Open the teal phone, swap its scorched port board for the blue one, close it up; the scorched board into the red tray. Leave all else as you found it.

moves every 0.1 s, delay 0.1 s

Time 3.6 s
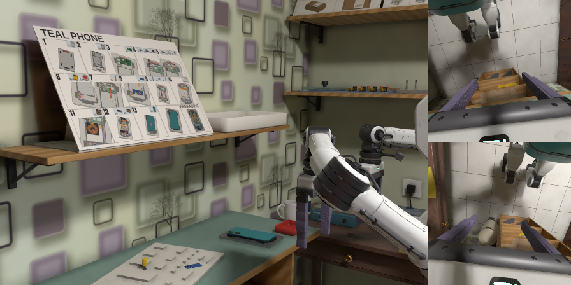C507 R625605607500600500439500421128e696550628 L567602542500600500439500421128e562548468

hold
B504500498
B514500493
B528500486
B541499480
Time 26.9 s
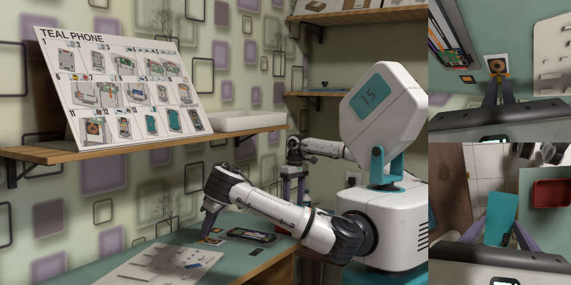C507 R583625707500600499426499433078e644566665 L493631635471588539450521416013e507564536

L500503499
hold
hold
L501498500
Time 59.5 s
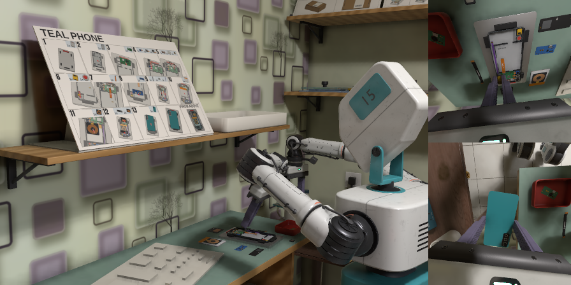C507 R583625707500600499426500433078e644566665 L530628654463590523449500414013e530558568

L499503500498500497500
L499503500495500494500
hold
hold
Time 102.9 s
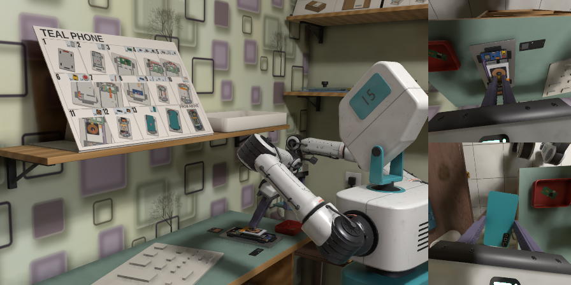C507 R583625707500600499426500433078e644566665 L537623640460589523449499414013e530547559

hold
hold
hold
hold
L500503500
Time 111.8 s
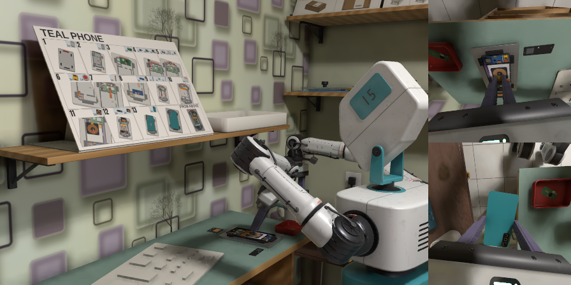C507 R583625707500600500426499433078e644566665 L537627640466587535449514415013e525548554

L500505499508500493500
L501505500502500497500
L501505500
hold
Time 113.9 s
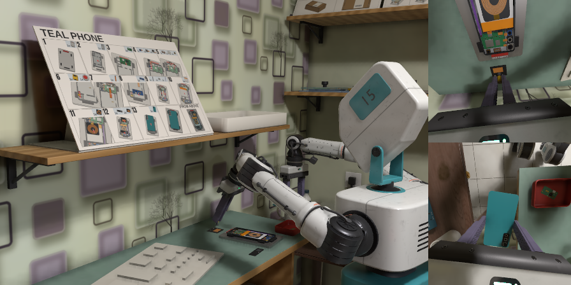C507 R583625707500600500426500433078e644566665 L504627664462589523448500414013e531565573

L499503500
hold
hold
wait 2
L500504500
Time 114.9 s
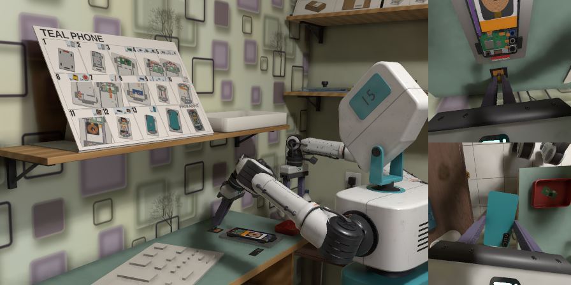C507 R583625707500600500426500433078e644566665 L503631664460588524449500414013e530566573

hold
hold
L500496500
L502488499
L511474493e503481493
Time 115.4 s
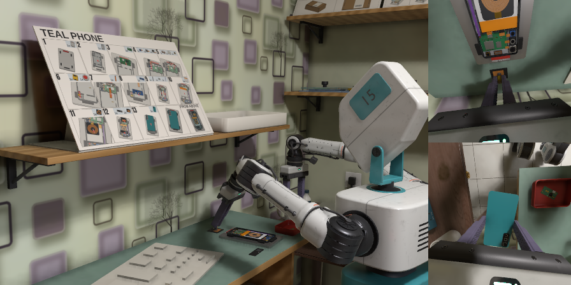C507 R583625707500600500426500433078e644566665 L503631664460588524449500414013e530566573

L523465485
L535471477
L541486474
L535505477
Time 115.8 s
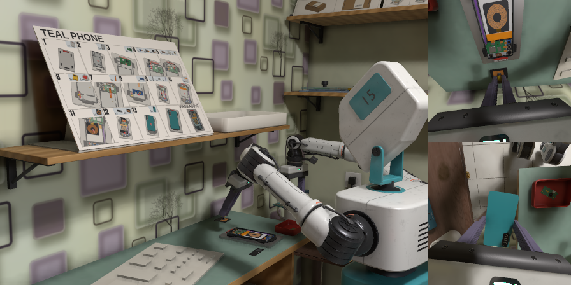C507 R583625707500600499426499433078e644566665 L513619659460588525449501414013e531556568

L526518483
L514518491
L505511497
L501505500
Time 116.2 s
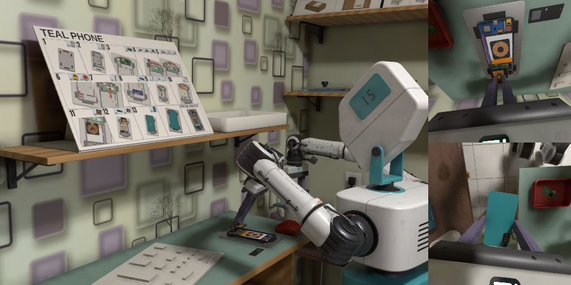C507 R583625707500600499426500433078e644566665 L524623652459588524449500414013e530552564

hold
hold
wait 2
L500504500
L500508500
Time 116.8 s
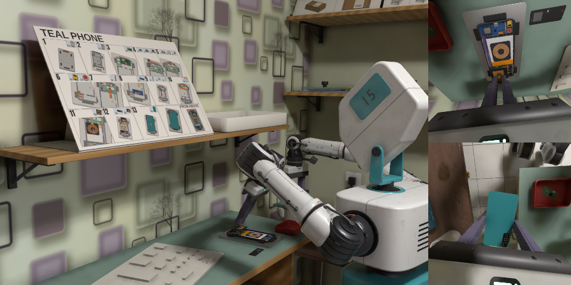C507 R583625707500600500426500433078e644566665 L525624652460588524449500414013e530553564

L501511500
L501510500502500500500
L501509499507501496500
L500508498511501491500e479499476
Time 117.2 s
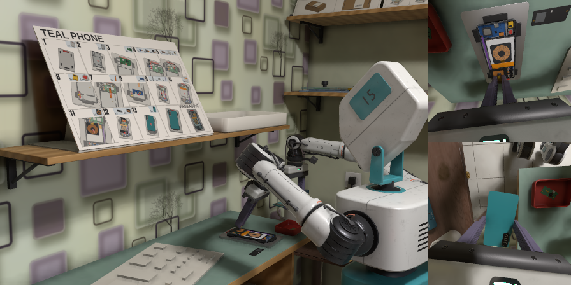C507 R583625707500600500426500433078e644566665 L525627652459588525449501414013e529554564

L499508497513500489500
L499508497513500490500
L500507498508500493500
hold
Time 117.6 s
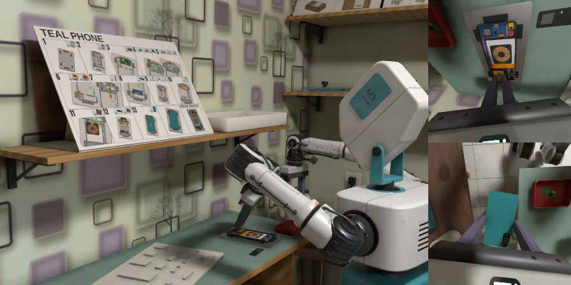C507 R583625707500600500426499433078e644566665 L524627651469585543450524417013e520553552

hold
L500500500
L500494498
L503491489497500501500
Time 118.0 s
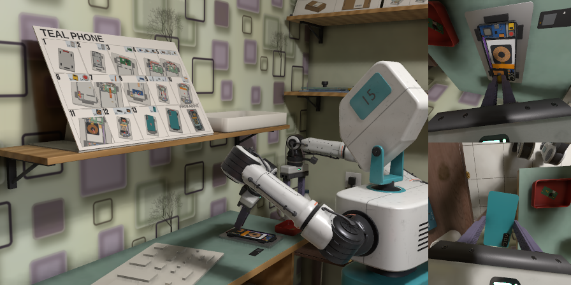C507 R583625707500600500426500433078e644566665 L524627651471585545451527417013e519554551

L507490477496500503500
L510493465495500503500
L511495458493500504500
L513498455492500504500e505484483
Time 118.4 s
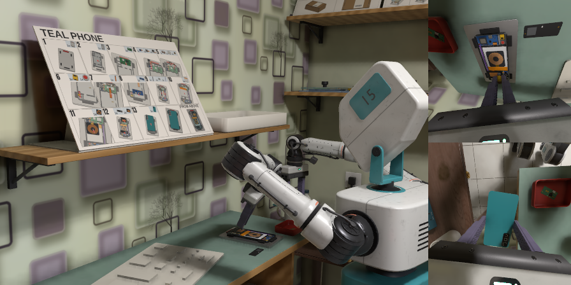C507 R583625707500600499426499433078e644566665 L527623641469586541450522416013e519550546

L513501454491500504500
L513505453491500505500
L512507456492500505500
L510508464493500503500
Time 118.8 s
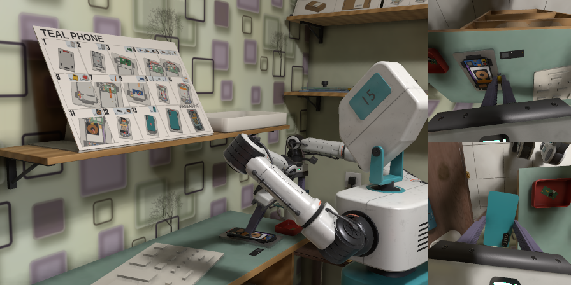C507 R583625707500600499426499433078e644566665 L533624622463588531448508415013e521544539

L508508474495499502500
L504508486497499501500
L501507496
hold
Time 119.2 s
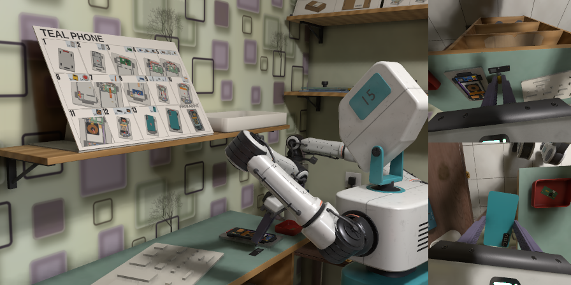C507 R583625707500600500426500433078e644566665 L536627610460588525449500414013e521542537

L500501500
hold
hold
hold
L501504500e503498502
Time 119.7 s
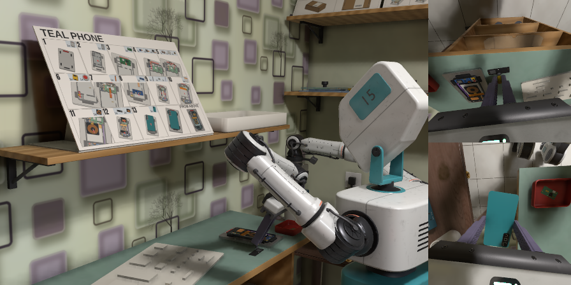C507 R583625707500600500426500433078e644566665 L536628610460588524449500414013e521543537

L501508500500499501500
L501509500
L500508499
L500505499
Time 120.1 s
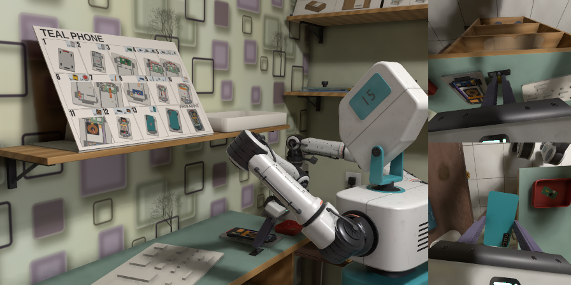C507 R583625707500600499426500433078e644566665 L537631610459588524450499414013e522542539

L500502500
hold
hold
L500496500
L501490502
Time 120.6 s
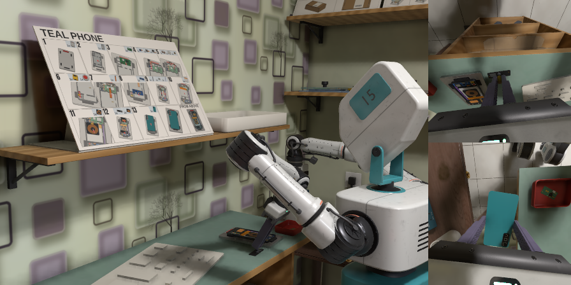C507 R583625707500600500426500433078e644566665 L537631610459588524450500414013e522543539

L504482510
L509479518
L514480527
L517484533
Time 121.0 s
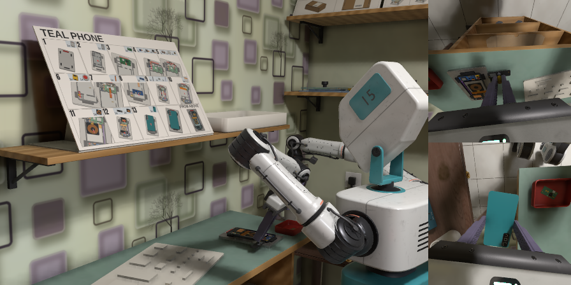C507 R583625707500600500426500433078e644566665 L538625614459588524450500414013e524541541

L519491536501501500500e521497530
L518499535e521500530
L514505529
L510509521
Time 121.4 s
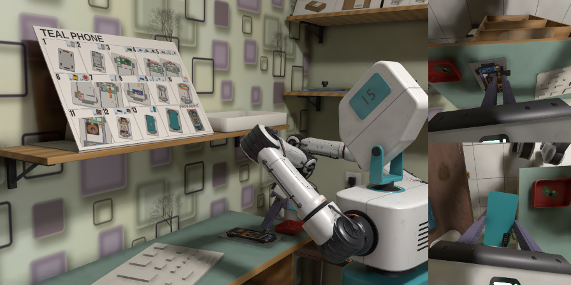C507 R583625707500600500426500433078e644566665 L546621629459588523449499414013e533540553

L506509511
L502507503
hold
hold
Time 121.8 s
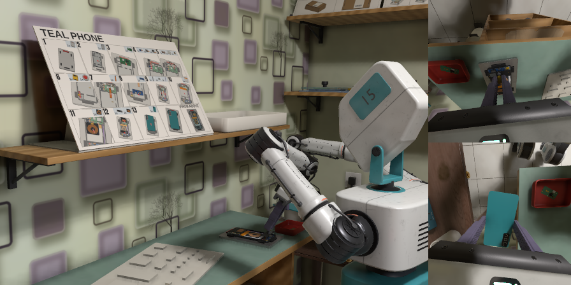C507 R583625707500600500426500433078e644566665 L549624635459588524449500414013e535542559

hold
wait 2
L500504500500500501500
L500508499
L501511499
